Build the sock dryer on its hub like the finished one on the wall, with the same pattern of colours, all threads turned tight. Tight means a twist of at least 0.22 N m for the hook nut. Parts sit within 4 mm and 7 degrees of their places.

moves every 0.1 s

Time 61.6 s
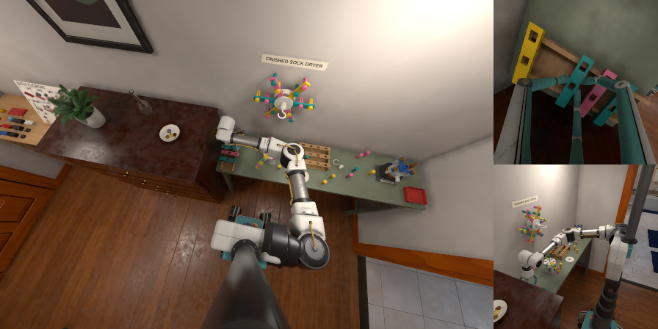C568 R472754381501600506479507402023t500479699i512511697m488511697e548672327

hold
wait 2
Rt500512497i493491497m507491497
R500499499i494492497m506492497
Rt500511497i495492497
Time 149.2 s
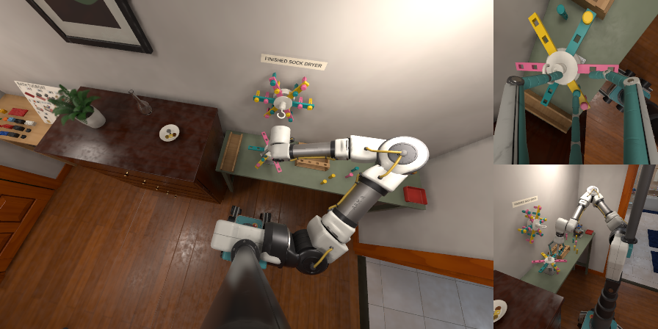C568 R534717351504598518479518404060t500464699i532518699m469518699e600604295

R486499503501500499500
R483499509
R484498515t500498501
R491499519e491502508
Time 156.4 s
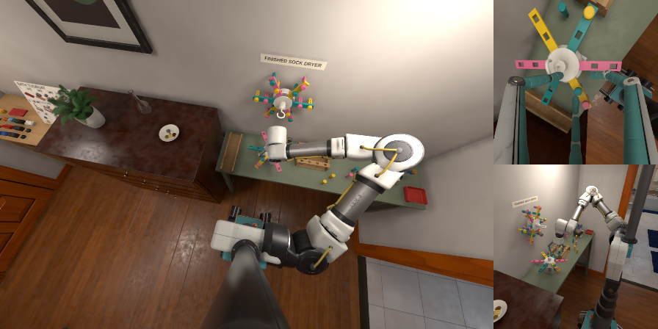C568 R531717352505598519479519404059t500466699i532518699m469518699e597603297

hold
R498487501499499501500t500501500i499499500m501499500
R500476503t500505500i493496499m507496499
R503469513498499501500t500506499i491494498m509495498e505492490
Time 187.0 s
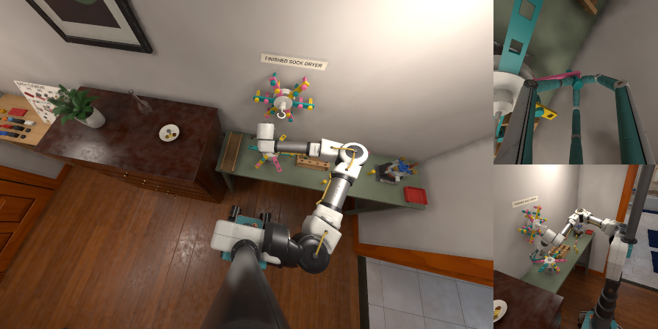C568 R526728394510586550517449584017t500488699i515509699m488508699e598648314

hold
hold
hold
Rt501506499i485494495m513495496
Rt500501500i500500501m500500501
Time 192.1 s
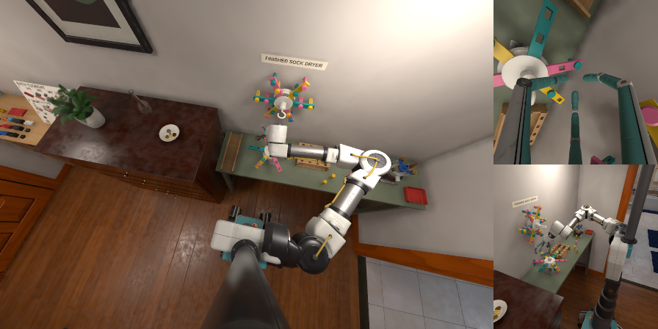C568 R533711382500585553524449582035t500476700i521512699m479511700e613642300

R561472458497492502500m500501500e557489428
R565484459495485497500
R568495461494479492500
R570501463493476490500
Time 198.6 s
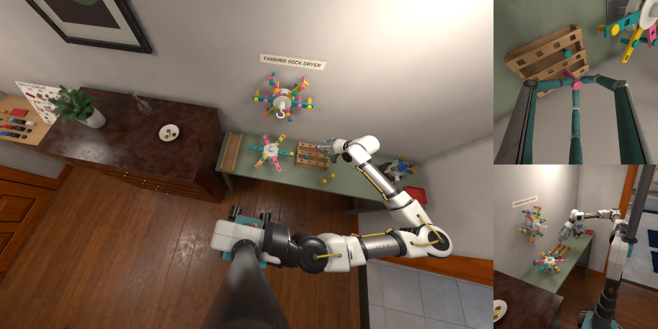C568 R601718363475587543459451577016t500489698i514509699m487508699e640650243

R430490538502491501500
R430490538502491501500
R430491538502491501500
R433492537503488502500
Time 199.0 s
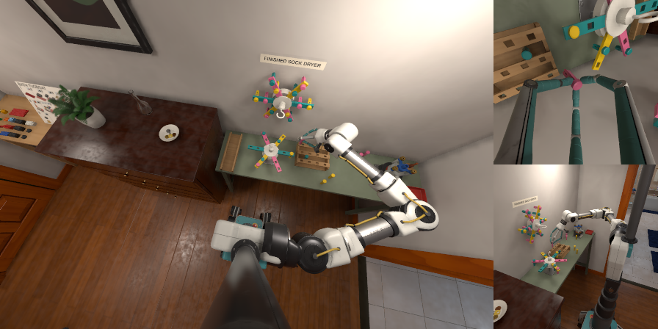C568 R578715376470586541452449572016t500489698i513509699m487508699e636648262

R437494535504483503500
R448500529505482503500
R463508521504484503500e484478530
R479511511503490502500
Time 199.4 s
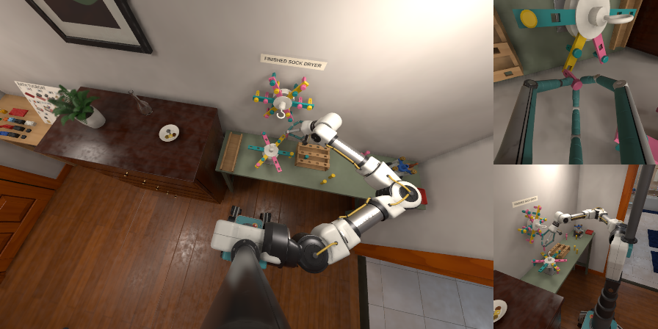C568 R559715386460583538441445559016t500489698i513509699m487508699e630648277

R491506505502495501500
hold
hold
hold
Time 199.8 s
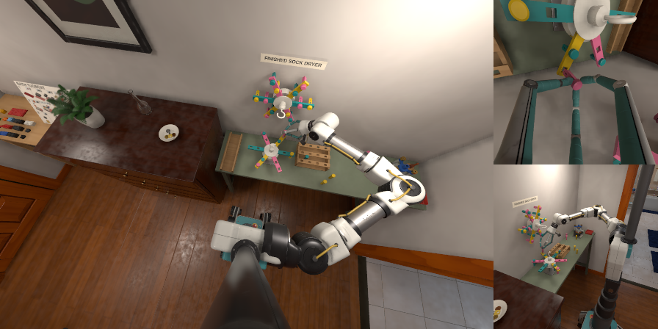C568 R557716388457582538439443556016t500489698i513509699m487508699e628642279

hold
Rt500515495
R499499499
hold
R500499498
hold
R499499498
hold
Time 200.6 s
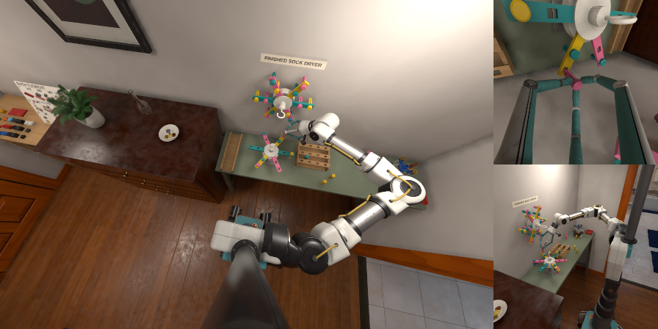C568 R557716387457582538440443556016t500489698i513509699m487508699e629643279

R498499499500500499500
hold
R498500500
R497501501500499499500
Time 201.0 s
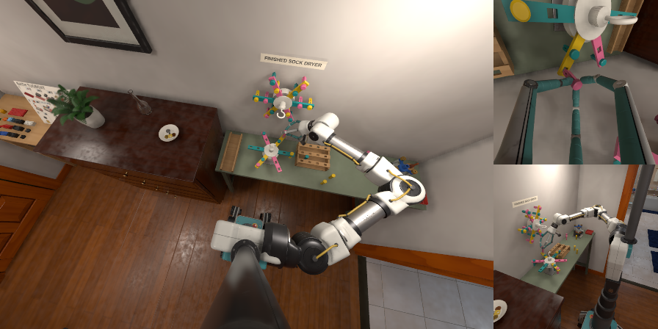C568 R557717388458583538439444556016t500489698i513509699m487508699e628642279

R497502501
R497502501501498499500
hold
R498501500
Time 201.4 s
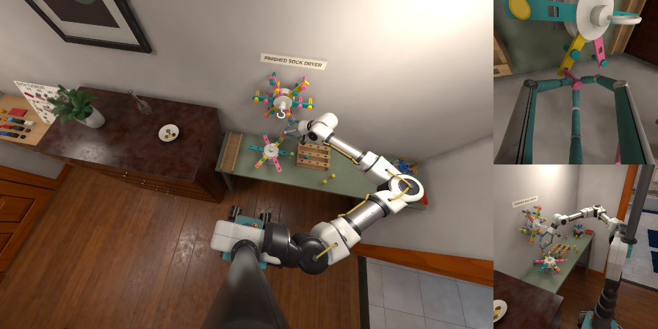C568 R556718388458583537438444554016t500489698i513509699m487508699e628643280

R498501499500500500500
R498503499
R499504499
R499505499t500514495i475487489m526488489
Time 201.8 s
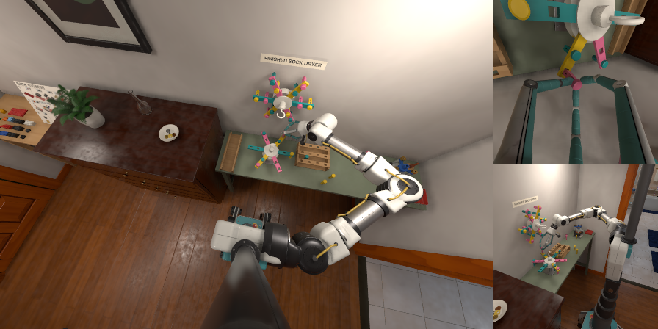C568 R556719388458583537438444555016t500489698i513509699m487508699e628643280

R499504499
hold
hold
hold
R499504499
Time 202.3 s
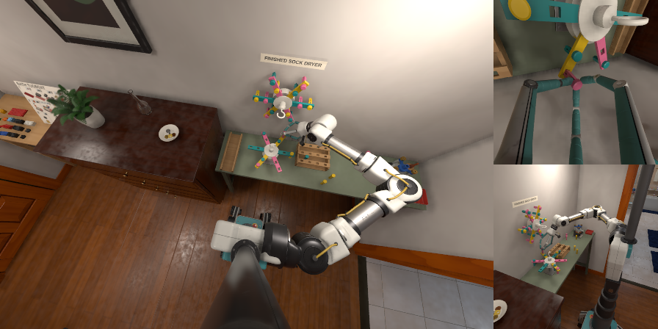C568 R556720388458583537438444554016t500489698i513509699m487508699e628644280

R499510499
R499516499
R499520498
R499519499
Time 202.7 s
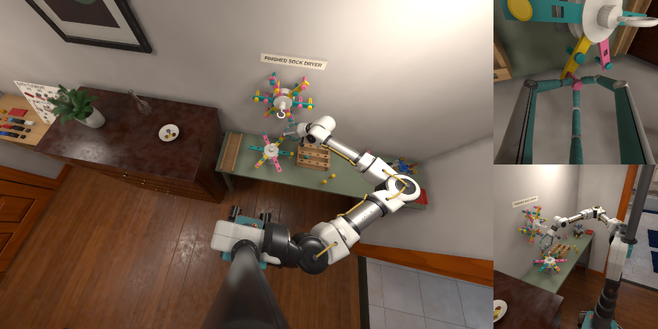C568 R556724388458583538438444554015t500489698i513509699m488509699e628646281

R499516499t500512496m526486488
hold
hold
R499503498
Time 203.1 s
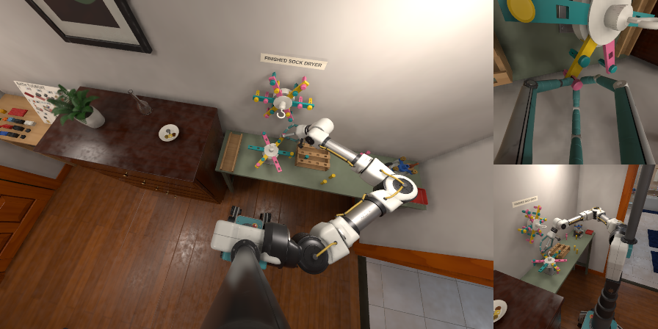C568 R556727388458583538438444554016t500489698i513509699m487509699e628647281

hold
hold
R499501498t500506498i487493495m513493495
R499500498t500499500i500500501m500500501
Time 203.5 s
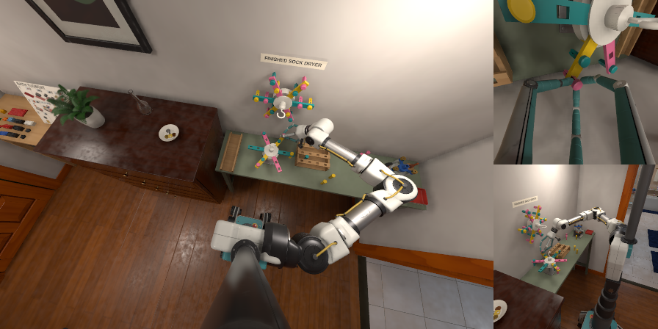C568 R557727388458582538438443554016t500489698i513509699m487509699e628648281

Ri501500500m499500500
Rt500498500i501500500m499500500
Rt500498500i501500499m499500499
Rt500497500i502501499m499501499
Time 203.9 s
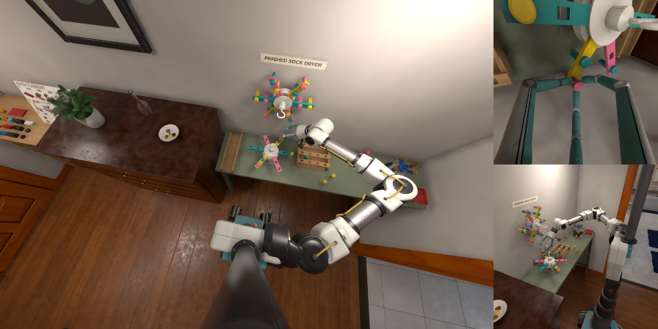C568 R557728388458583537438444554020t500487698i515511699m485510700e628648281

Rt500497500i503501500m498501500
Ri502501500m498501500
R500492500499502501500t500497500i500500501
R502482500497506503500t500496501i500499500m499500500e501491497
R506477500494511505500t500496501i500499500
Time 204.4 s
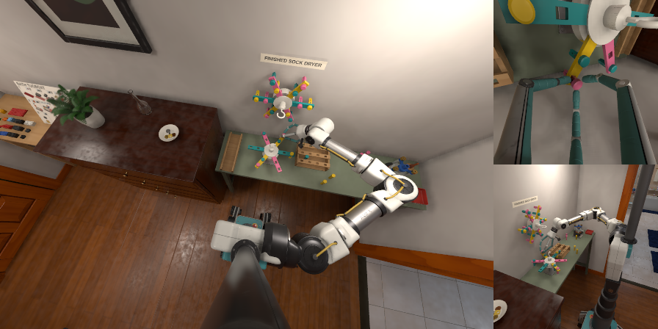C568 R557726388458583537440444556027t500482698i518511699m482511699e628647280

R510481500491517508500i501499500m499499500
R511492499490519508500
R510502500492516507500t500499500
R506508499
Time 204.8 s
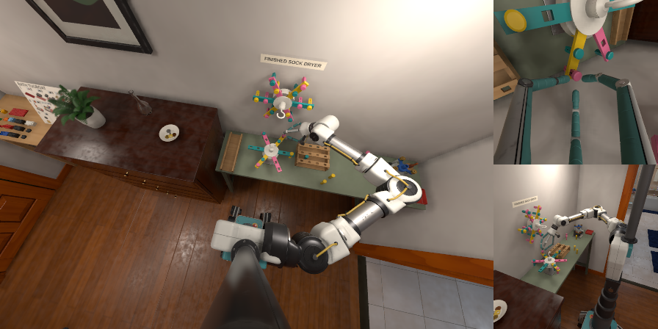C568 R561723389458583537457446572029t500479699i518510699m482510699e629645279

R502512499498504502500
R500513499
R499513499
R499514499
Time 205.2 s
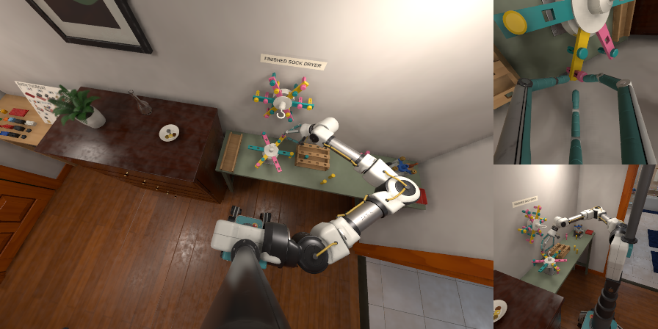C568 R561727389457582537461446574031t500479699i520513699m482510699e629647279

R499516499
R499514499
R498510499i498496500
Ri497495500
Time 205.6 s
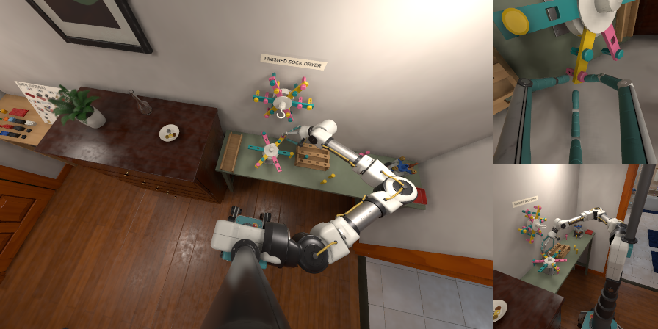C568 R562731389457582537461446574032t500479699i520515699m482510699e629649280

Ri497493500
hold
Ri498492500
Ri498492500
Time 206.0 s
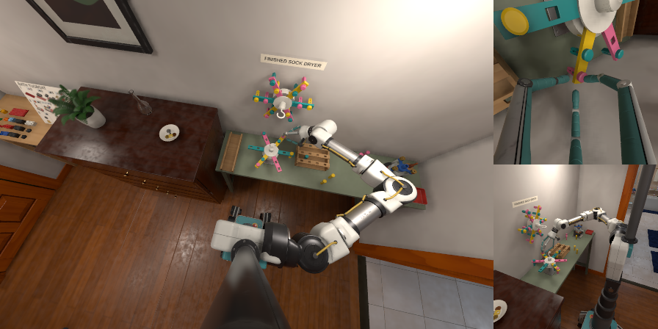C568 R562731389457582537461446574031t500479699i519514700m482510699e629649280

R499505499i498491500
R499506499
hold
Ri497490499
hold
Ri497489499
hold
Ri497488499
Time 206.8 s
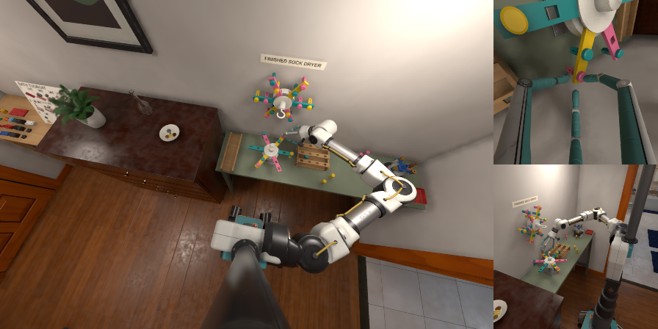C568 R562731390456582538461445574031t500479699i519513700m482510699e629650281

R499503498t500498500i499489499m498501500
R499496498e500496500
R503491493497503498500e502492496
R509488484494507497500e505487490
R520490469489514495500
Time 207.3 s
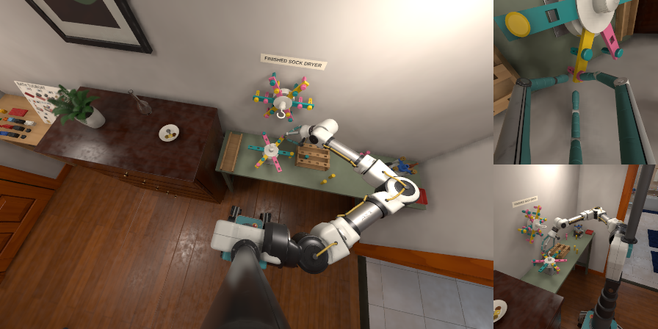C568 R562729388458583537462447576032t500477699i520505699m480511699e629647278

R531494456484521494500i501505500
R539500446480527492500i502508501
R543504441479531491500i502508501
R545506438479533490500e512492468
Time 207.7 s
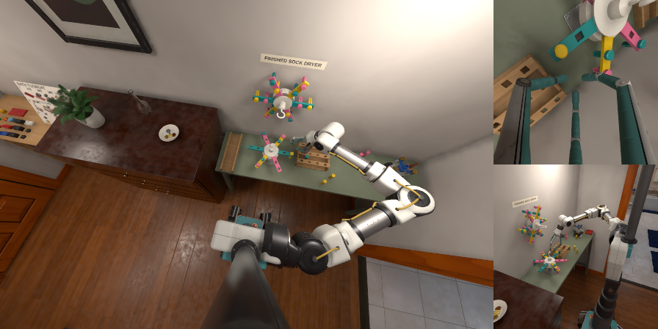C568 R576728370474592528484467593033t500477699i520510699m480511699e633643269

R545506437481534489500e511494468
R546506437483535487500e510497469
R546507438485535486500e509501470
R546507438487536485500e508503470
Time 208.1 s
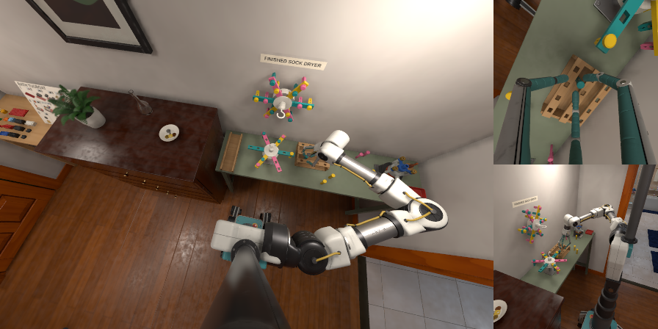C568 R593732349496599515520487597034t500477699i520511700m480511699e637642258

R545507438488536484500
R543507439490535483500
R541507443493532483500
R534509453495527485500
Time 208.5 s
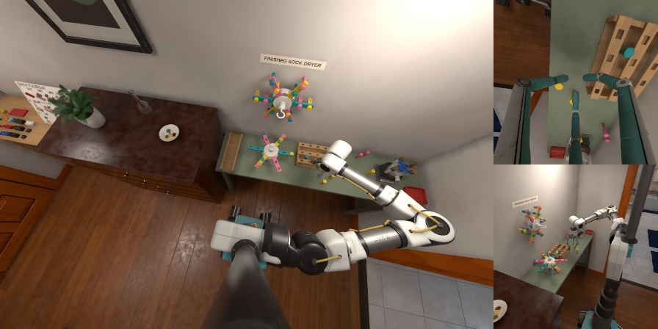C568 R609734327517599500555491583034t500477699i521511700m480511699e639644248

R525514466497519488500
R514514480498512492500
R506510491
hold
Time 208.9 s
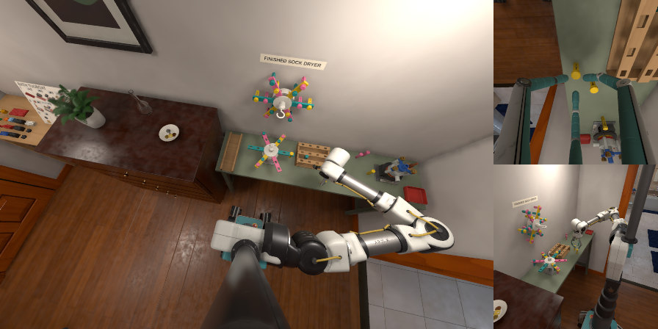C568 R616739318527596494568486572034t500477699i521511700m480511699e640647245

hold
hold
hold
hold
R499507500
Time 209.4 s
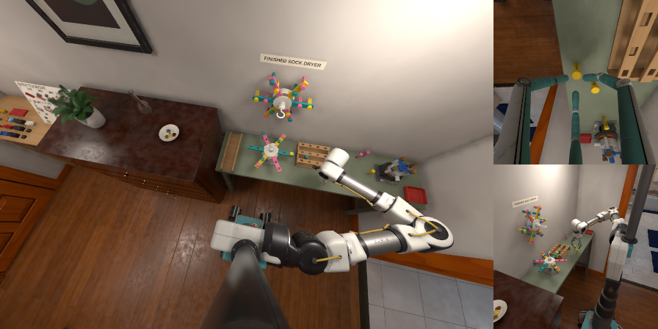C568 R616739318527596493568486572034t500477699i521511700m480511699e640647245

R500515501
R500520501
R499519501t500502500i497499500m502499500
R498515499t500504500i495498500m504498500
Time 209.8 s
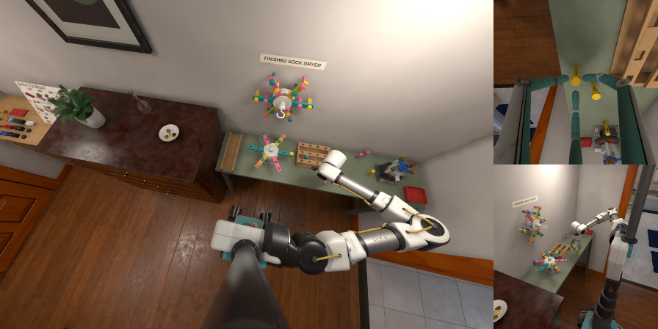C568 R617746318527596493568486572031t500478699i519511700m481511699e640648246

R498510499i495497500
R499505499t500504501i496497500m504498501
Rt500504501i496497500m504498501
R499500499t500505500i495497500m504498500
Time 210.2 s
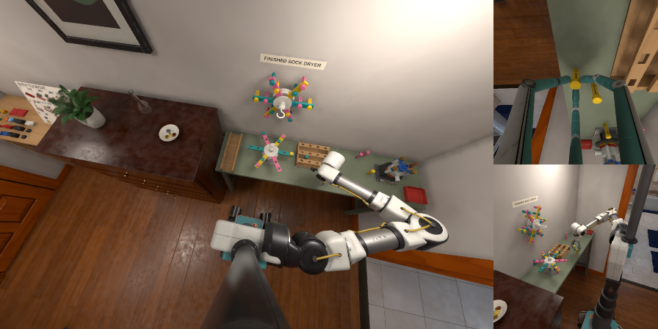C568 R617748318527596493568486572022t500482700i514508700m485509700e640649247

Rt500502499i498499499m502499499
Rt500508497i490494496m511493496
Rt500515494i481489491m520488491
Rt500520493i475485489m525485489
Rt500519493
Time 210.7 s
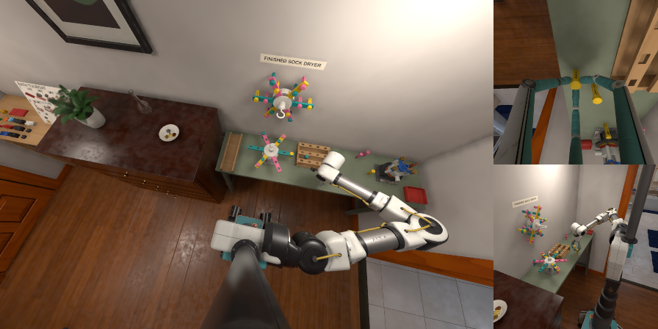C568 R617748318527596493568486572018t500485699i513508699m487508699e640649247

hold
hold
R496485503501502500500
R492470508503505500500
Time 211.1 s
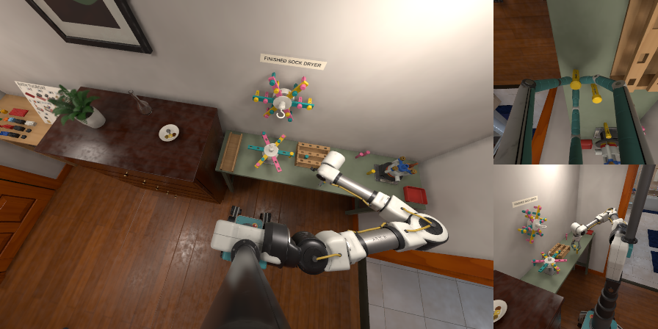C568 R616746319527596494569486571017t500485699i513508699m487508699e640649247

R485452517506509499500
R476444525509511498500
R463444531508505497500
R451451534507495496500
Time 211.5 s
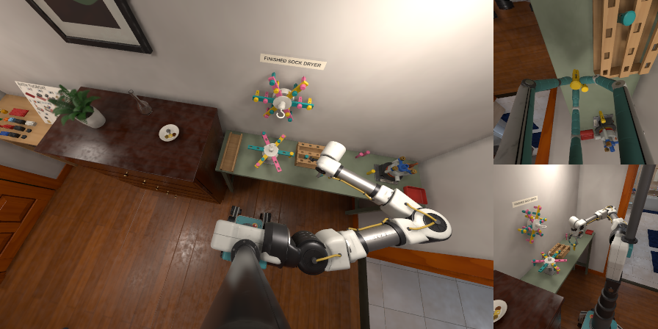C568 R608729328528596500574478563017t500485699i512508699m487508699e638645252

R440460534504484494500
R433469533501476493500e476475559
R429473533499472492500
R428476533498470491500
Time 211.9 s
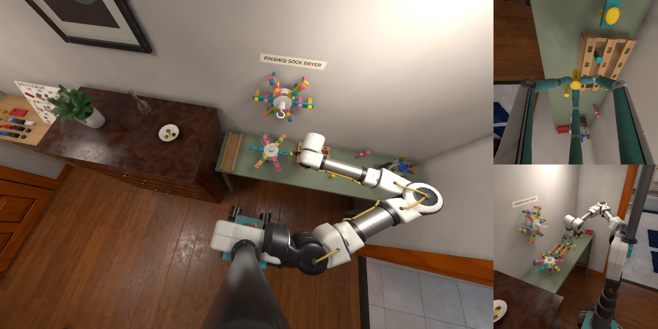C568 R587718340535593510553472580017t500485699i512508699m487508699e631636271

R428476533498470490500t500518494i477484489m524487490
R428476533498470490500e451477561
R429476533497471489500e447476557
R429476534497471489500e441476553
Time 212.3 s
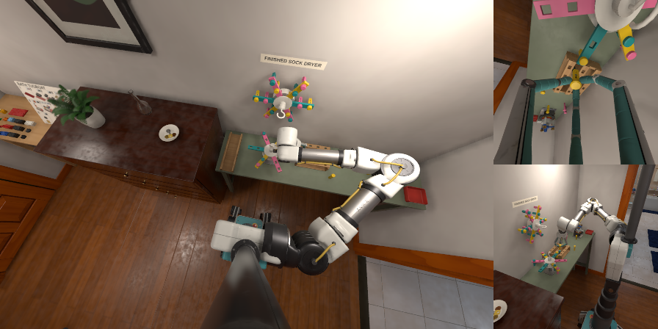C568 R564710352541589520519470594017t500485699i513507699m487508699e615628293

R430479535495471489500
R432483538494471491500
R439494546492474499500
R447506553489479507500
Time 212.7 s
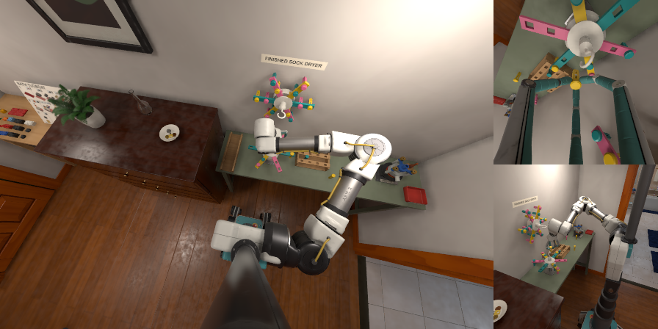C568 R543706367541588526486478596017t500485699i513507699m488508699e597623309

R456514554489494516500
R464518549490509521500e477524520
R473520536492516519500
R482521523495514514500
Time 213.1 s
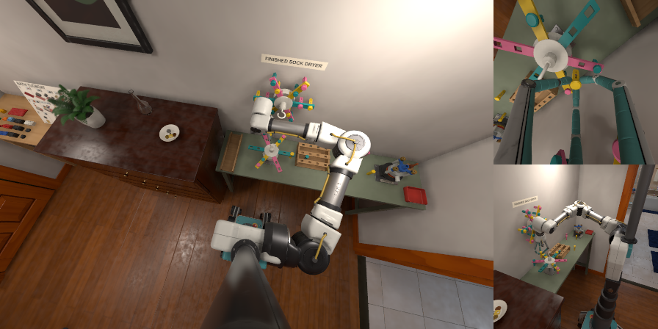C568 R531713382523597513496488599017t500485699i513507699m488508699e588630316

R490516511498508507500
hold
hold
hold
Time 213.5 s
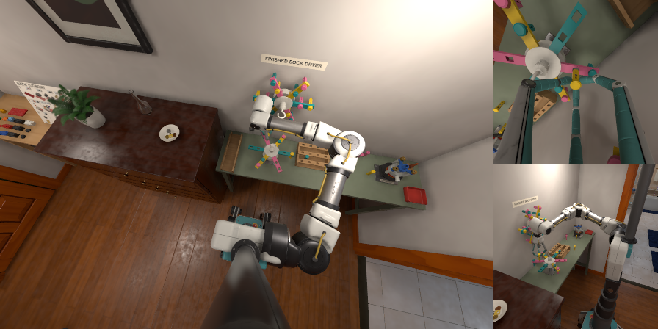C568 R529716384519598511502489599017t500485699i513507699m488508699e586634318

hold
R500500499
R500502499500501501500
R500504499t500517494i475485489m523486490
R500505499500501501500
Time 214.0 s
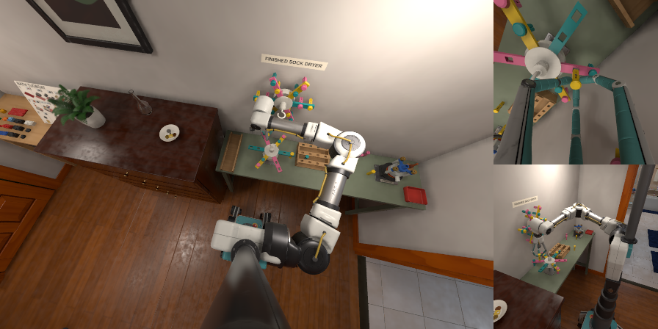C568 R529717384518598511502488599017t500485699i513507699m487508699e587634318

R499506499
R499506499
R498505499
hold
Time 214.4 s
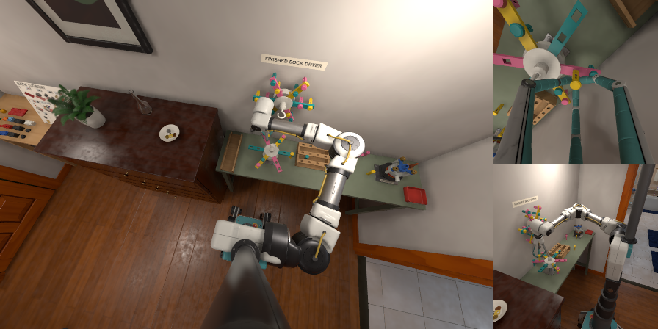C568 R529720383518598511503489599017t500485699i513507699m487508699e587636318

hold
hold
R499506500
R499514500
